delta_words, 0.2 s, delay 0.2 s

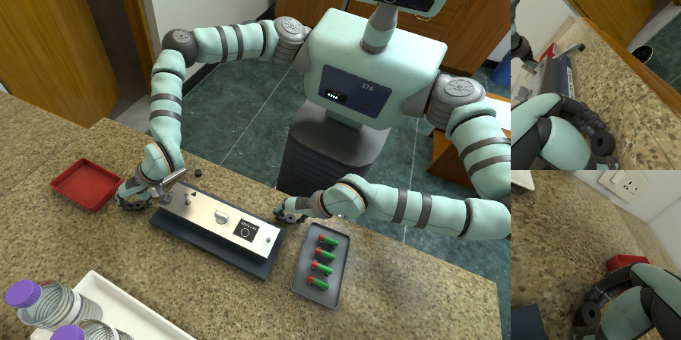R -256 633 358, 0 100 1, -99 0 -10, 33, tips 12 17 104, 20 62 105, 5 62 105. L 144 633 337, -1 100 0, 97 0 -25, 32, tips 12 -18 104, 20 -63 106, 6 -62 105. Base. Camera 646, 6 79 61, 100 -8 0

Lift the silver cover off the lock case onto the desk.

R up 12 ccw 1 open 2t500499500i500501500m500500500 L up 13 tipaway 0 open 2t501501500i500501500m500500500 B500500500
